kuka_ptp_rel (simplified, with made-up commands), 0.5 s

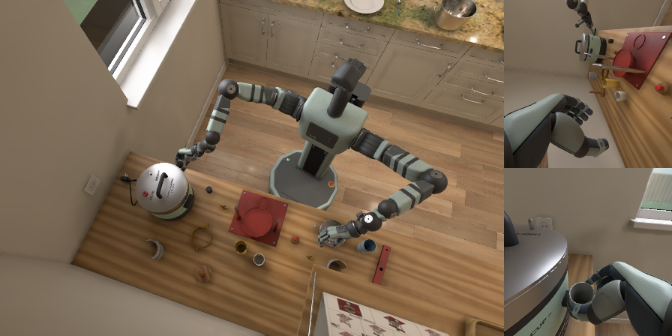R joints 133 53 24 93 53 31 51, 567 -527 140, 68 -4 -73, -9 -100 -2, 22, tips 12 15 104, 13 61 105, 5 38 53, -8 36 47. L joints 151 60 41 108 31 -17 -108, 547 249 285, 53 6 -84, -36 92 -16, 44, tips 13 -10 104, 18 -67 105, 3 -67 105, -10 -68 102. Torso joints 745. Base. Camera 863 92 1527, -32 -21 -93, -54 84 0

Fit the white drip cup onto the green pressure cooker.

R: PTP_REL {A1 0.04, A2 0.01, A3 -0.01, A4 0.06, A5 0.04, A6 0.03, A7 0.03}
R: GRIP(23.3)
R: SET_thumb({thumb_x -0.7, thumb_y -22.6, thumb_z 5.1})
R: SET_index({index_x -2.6, index_y 22.9, index_z 6.2})
L: PTP_REL {A1 0.03, A2 0.05, A3 -0.01, A4 0.03, A5 0.02, A6 0.00, A7 -0.02}
L: GRIP(43.9)
